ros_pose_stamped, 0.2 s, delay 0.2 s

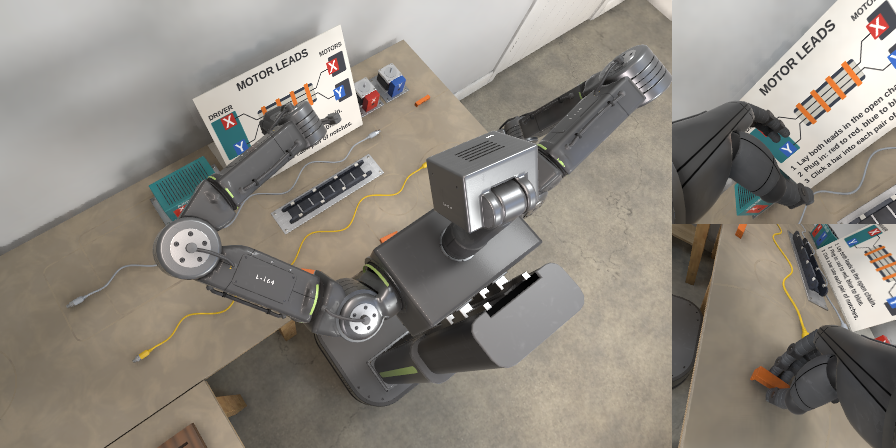R 238 -351 17, -1 0 -100, 56 83 -1, 11, tips 12 25 105, 21 48 106, 5 50 106, -9 36 47, -19 35 43. L 470 96 279, -1 -1 -100, -100 2 1, 61, tips 13 -2 105, 20 -73 106, 5 -77 105, -9 -34 56, -18 -33 50. Base. Camera 11 350 1133, 25 -25 -94, -58 -81 6
right_pose: {position: {x: 0.2385, y: -0.3508, z: 0.0171}, orientation: {x: -0.293, y: -0.956, z: 0.003, w: 0.002}}
right_gripper: {position: 0.0110}
right_thumb: {thumb_x: 0.0125, thumb_y: 0.0253, thumb_z: 0.1047}
right_index: {index_x: 0.0208, index_y: 0.0481, index_z: 0.1059}
right_middle: {middle_x: 0.0052, middle_y: 0.0497, middle_z: 0.1055}
right_ring: {ring_x: -0.0089, ring_y: 0.0358, ring_z: 0.0469}
right_little: {little_x: -0.0185, little_y: 0.0350, little_z: 0.0428}
left_pose: {position: {x: 0.4702, y: 0.0958, z: 0.2786}, orientation: {x: 0.701, y: -0.713, z: -0.003, w: 0.007}}
left_gripper: {position: 0.0606}
left_thumb: {thumb_x: 0.0129, thumb_y: -0.0017, thumb_z: 0.1046}
left_index: {index_x: 0.0198, index_y: -0.0733, index_z: 0.1057}
left_middle: {middle_x: 0.0052, middle_y: -0.0765, middle_z: 0.1053}
left_ring: {ring_x: -0.0085, ring_y: -0.0338, ring_z: 0.0556}
left_little: {little_x: -0.0181, little_y: -0.0327, little_z: 0.0505}
base: {forward: 0.0000, left: 0.0000, turn_left: 0.000}

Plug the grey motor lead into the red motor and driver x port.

right_pose: {position: {x: 0.2406, y: -0.3507, z: 0.0488}, orientation: {x: -0.293, y: -0.956, z: 0.002, w: -0.004}}
right_gripper: {position: 0.0359}
right_thumb: {thumb_x: 0.0124, thumb_y: 0.0118, thumb_z: 0.1047}
right_index: {index_x: 0.0198, index_y: 0.0649, index_z: 0.1059}
right_middle: {middle_x: 0.0053, middle_y: 0.0646, middle_z: 0.1055}
right_ring: {ring_x: -0.0089, ring_y: 0.0348, ring_z: 0.0499}
right_little: {little_x: -0.0185, little_y: 0.0340, little_z: 0.0448}
left_pose: {position: {x: 0.4870, y: 0.2108, z: 0.2325}, orientation: {x: 0.669, y: -0.742, z: 0.000, w: 0.052}}
left_gripper: {position: 0.0411}
left_thumb: {thumb_x: 0.0128, thumb_y: -0.0132, thumb_z: 0.1045}
left_index: {index_x: 0.0197, index_y: -0.0660, index_z: 0.1056}
left_middle: {middle_x: 0.0052, middle_y: -0.0650, middle_z: 0.1053}
left_ring: {ring_x: -0.0086, ring_y: -0.0335, ring_z: 0.0556}
left_little: {little_x: -0.0179, little_y: -0.0325, little_z: 0.0504}
base: {forward: 0.0002, left: -0.0001, turn_left: 0.000}
